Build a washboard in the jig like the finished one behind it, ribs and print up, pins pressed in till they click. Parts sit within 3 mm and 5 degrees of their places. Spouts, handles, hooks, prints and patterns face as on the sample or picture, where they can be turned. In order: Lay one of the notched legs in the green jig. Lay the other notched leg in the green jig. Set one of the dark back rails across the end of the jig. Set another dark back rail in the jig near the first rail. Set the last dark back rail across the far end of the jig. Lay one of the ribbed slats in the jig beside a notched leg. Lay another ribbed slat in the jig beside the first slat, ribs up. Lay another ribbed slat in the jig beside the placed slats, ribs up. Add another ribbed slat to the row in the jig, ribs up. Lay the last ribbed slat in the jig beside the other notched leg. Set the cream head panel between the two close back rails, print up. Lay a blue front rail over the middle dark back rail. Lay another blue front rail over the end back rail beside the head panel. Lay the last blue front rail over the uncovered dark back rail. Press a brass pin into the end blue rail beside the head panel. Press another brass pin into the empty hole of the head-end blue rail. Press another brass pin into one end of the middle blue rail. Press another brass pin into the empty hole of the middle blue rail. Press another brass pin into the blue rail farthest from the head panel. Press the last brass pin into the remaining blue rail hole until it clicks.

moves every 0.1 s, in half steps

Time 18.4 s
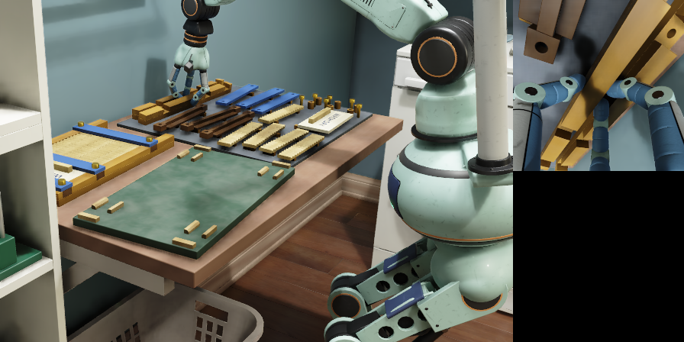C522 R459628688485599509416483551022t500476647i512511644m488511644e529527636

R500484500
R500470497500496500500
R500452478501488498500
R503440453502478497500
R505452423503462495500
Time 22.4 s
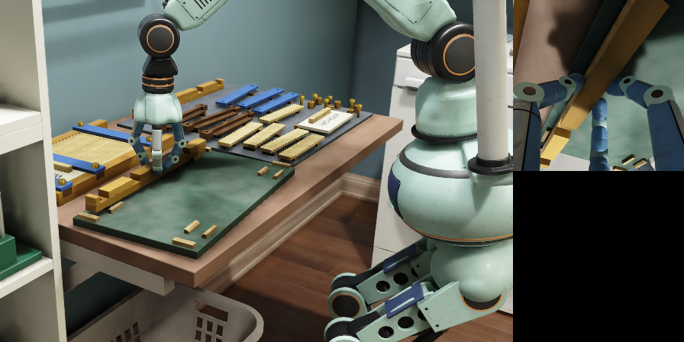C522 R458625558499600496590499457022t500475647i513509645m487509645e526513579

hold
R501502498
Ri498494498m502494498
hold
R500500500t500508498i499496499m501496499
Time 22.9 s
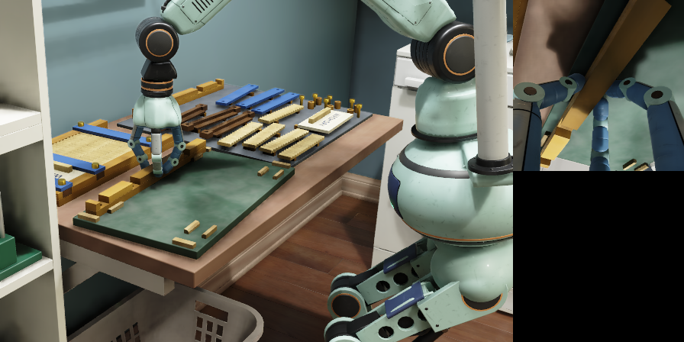C522 R457626558500600498590499457021t500476647i512510644m488510644e525514578

R500502500t500503499i500499499m501499499
Rt500499500i501501500m499501500
Rt500497499i503502500m497502500
R500498500t500495499i505502500m495502500
R500486500t500495500i510503502m490503502
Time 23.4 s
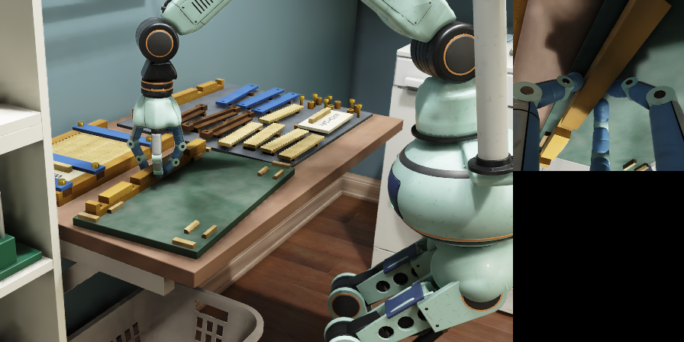C522 R457626558500600498590499457027t500472646i514512644m486512644e525514578

R500470503500502500500t500498500i510502502m491502502
R501466508500506500500t500501500i508502502m493502502
R499468519500512500500t500499500i506502501m494502501
R498478548502532501500t500499500
R497486578502552501500i503501501
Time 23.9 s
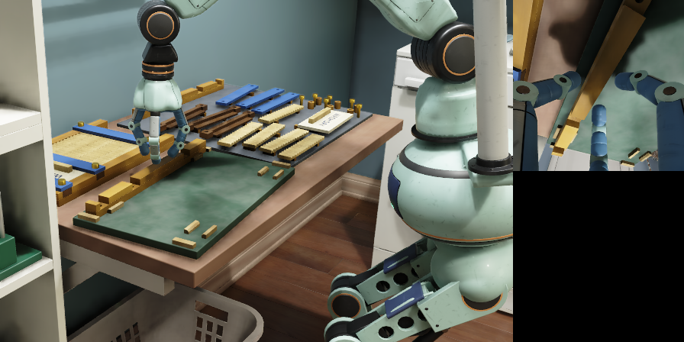C522 R457619563499600498584500445043t500470646i525515646m475515646e529509581

R495492599502564501500
R495498609500572503500
R496498611500574503500
R497498613500574503500
R497500613500574503500
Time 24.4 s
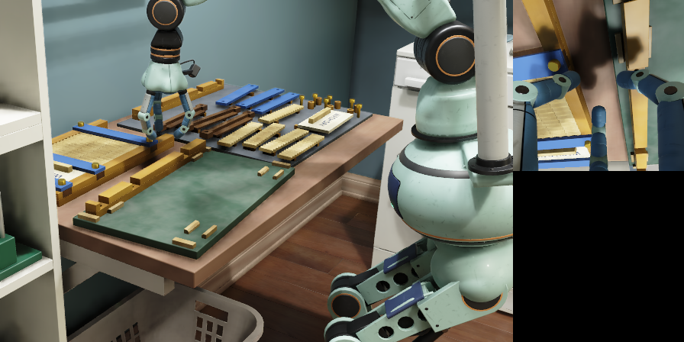C522 R456618593496600500531501405045t500469646i526515647m474516646e530507593

R497502610499572504500
R497502610499572504500
R496500614499574504500
R496500614499574504500
R497500613498574506500
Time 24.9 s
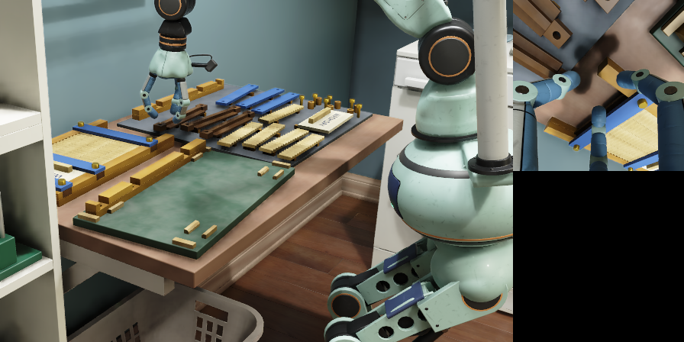C522 R455618623493600502463499407045t500469646i526515647m474516646e530509605

R498500611498574506500
R496500611498574506500
R496500611495574507500
R497500613494574508500
R497500610497572508500
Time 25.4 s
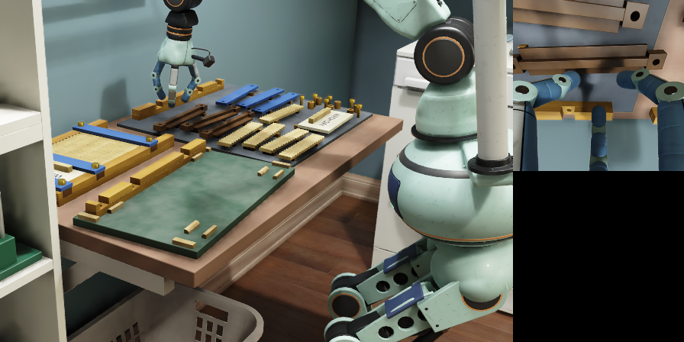C522 R454618654490599504411493454045t500469646i526515647m474516646e529514619

R497502610495574507500
R497502613494574508500
R497500613494572508500
R496502607494570508500
R497506598494566508500
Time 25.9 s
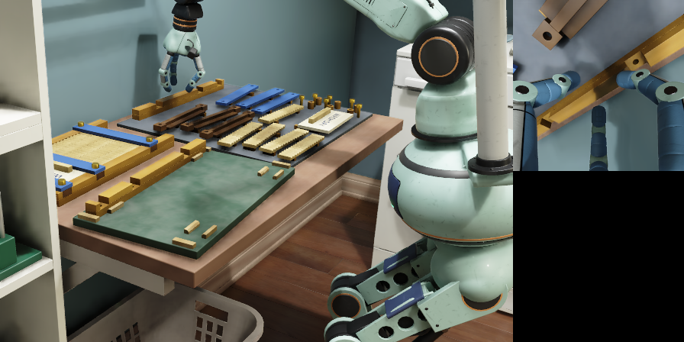C522 R454618682487599506402487515045t500469646i526515647m474516646e528527634

R497510581497554508500
R499512558498538506500
R498512530499522504500
R499510512
R499506502
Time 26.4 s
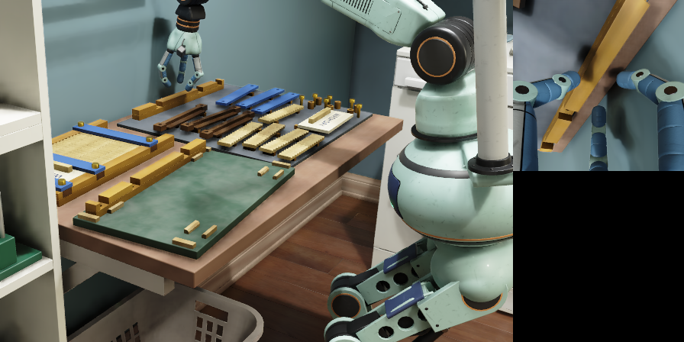C522 R453621698485599508415483551045t500469646i526515647m474516646e528537641

R498502499
hold
hold
R500512500
R500526500
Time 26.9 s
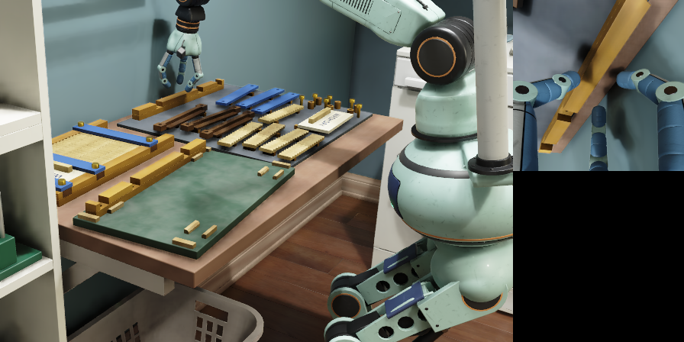C522 R453622698485599508415483550045t500469646i526515647m474516646e528537641

R500530497
R501526498t500506500i495497500m504497500
R500518500t500512500i489494500m509494500
Rt500512500i489494500m510494500
Rt500503500i498499499m502499500
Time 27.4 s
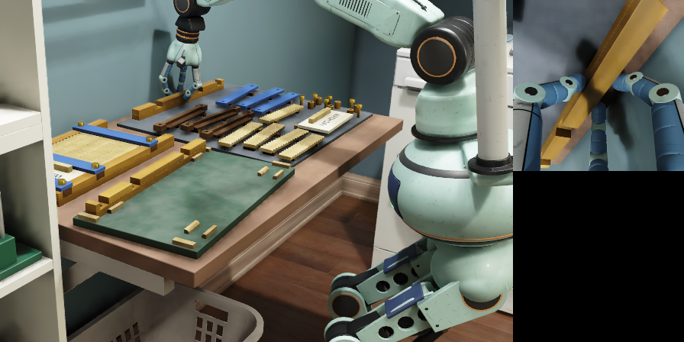C522 R453628698485599508415483550031t500477647i519513647m480513647e527539641

R500500500t500502498i498497497m502498498
Rt500505496i494494495m505495496
Rt500507496i492493495m507494495
hold
Rt500510497i495495498m505495498
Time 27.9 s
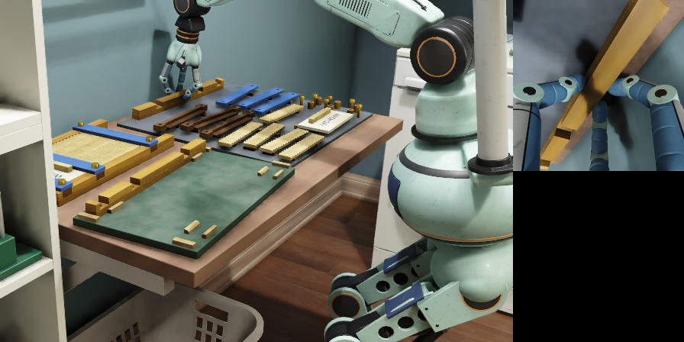C522 R453628698485599508415483550025t500476646i514511644m484511644e527540641

Ri497495499m503496499
Ri498495499
R500496500
R500484500i498493498m502494499
R501468496500498500500
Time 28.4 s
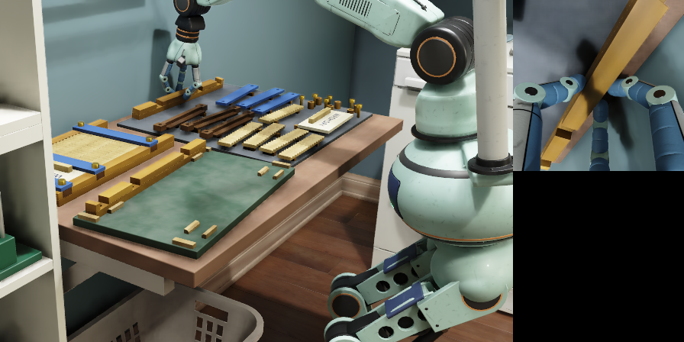C522 R453626698485599508415483550024t500476647i514511644m485511644e527539641

R510450475501486498500
R518442449502470497500
R529452420505454493500t500509496i495495497m504495497
R535474400506442492500
R538488390505436489500
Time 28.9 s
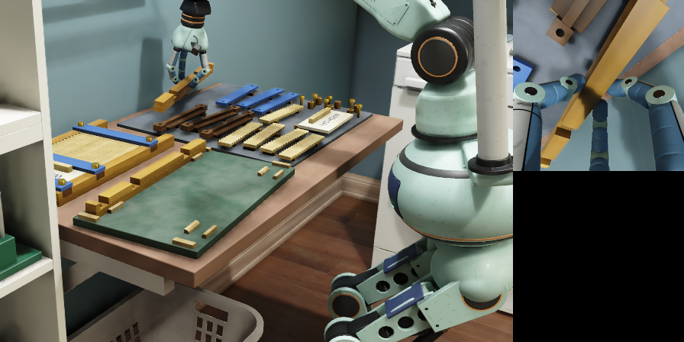C522 R459615681486599507403485519023t500476647i513511644m486511644e532519631

R539496388505434489500
R539498391504436491500i498494498
R538498390503436492500
R536498389503434492500
R537500387503434492500
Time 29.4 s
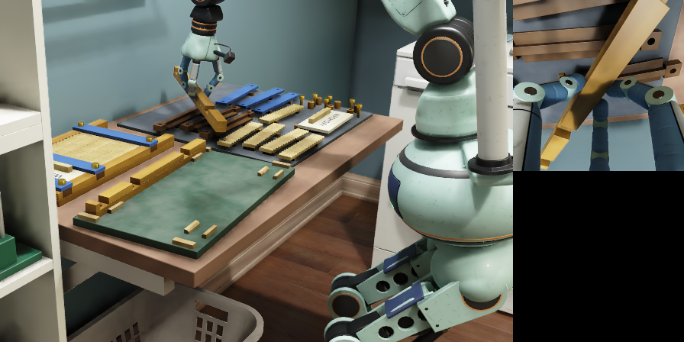C522 R469615651490599505409493458022t500476647i512511643m487511643e539503615

R536500389503434492500
R533498389503434492500
R532498388502436494500
R533498389502436494500i499494499m502495499
R534498388500434493500
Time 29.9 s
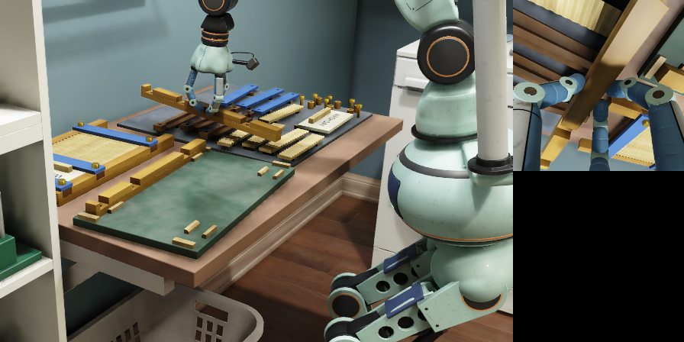C522 R479615620493600503451499413022t500476647i512510644m487511643e545494602

R533498386499434494500
R530500387499436494500
R531500385499434494500
R530500387499436494500
R528498386498436496500
